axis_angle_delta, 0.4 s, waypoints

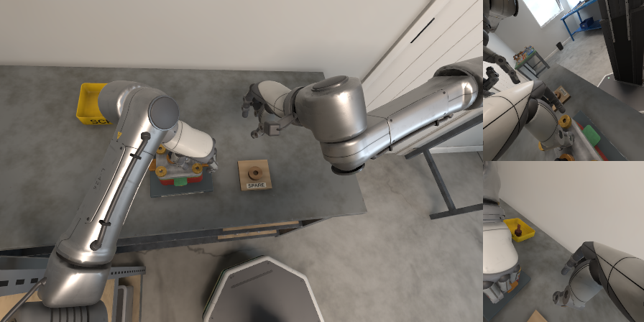R 581 25 1048, 3 17 -99, 100 2 3, 23, tips 14 24 134, 16 78 136, 7 47 80, -11 44 71. L 544 162 952, -1 0 -100, 39 92 -1, 26, tips 14 -21 134, 16 -80 136, 7 -47 80, -11 -43 71. Base. Camera 328 208 1506, 33 -26 -91, -32 -93 15

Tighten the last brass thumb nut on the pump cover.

right position: 0.0 -0.1 0.0; rotation: 0.99 0.15 -0.03 0.1; gripper: 2.2; thumb: 0.0 0.0 0.0; index: 0.0 0.0 0.0; middle: 0.0 0.0 -0.1; ring: 0.0 0.0 0.0
left position: 0.2 -0.1 0.0; rotation: 0.02 -0.02 1.00 20.3; gripper: 2.6; thumb: 0.0 0.0 0.0; index: 0.0 -0.1 0.0; middle: 0.0 0.0 -0.1; ring: 0.0 0.0 0.0
base: 0.0 0.0 0.0
